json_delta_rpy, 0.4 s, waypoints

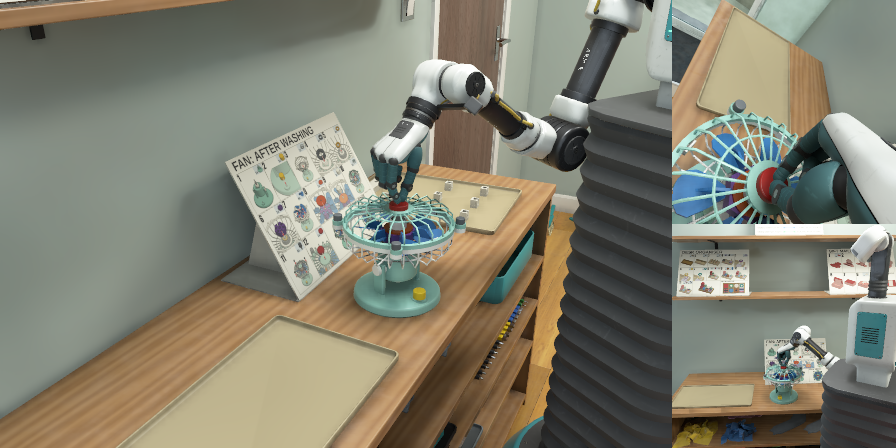R 486 -221 208, 2 0 -100, 98 20 2, 0, tips 16 41 122, 17 53 123, 6 44 68, -10 40 60, -21 40 54. Base. Camera 1081 652 627, -43 -81 -41, -88 48 -2

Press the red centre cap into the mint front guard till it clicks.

{"arm": {"position": {"x": -1.6, "y": -0.2, "z": -10.7}, "rotation": {"roll": -0.1, "pitch": 0.9, "yaw": 0.1}, "thumb": {"thumb_x": 0.0, "thumb_y": 1.2, "thumb_z": 0.1}, "index": {"index_x": 0.0, "index_y": -1.9, "index_z": 0.0}, "middle": {"middle_x": 0.0, "middle_y": 0.6, "middle_z": -3.9}, "ring": {"ring_x": 0.0, "ring_y": 1.0, "ring_z": -3.5}, "little": {"little_x": 0.0, "little_y": 0.6, "little_z": -2.0}}, "base": {"forward": 0.1, "left": 0.0, "turn_left": 0.0}}
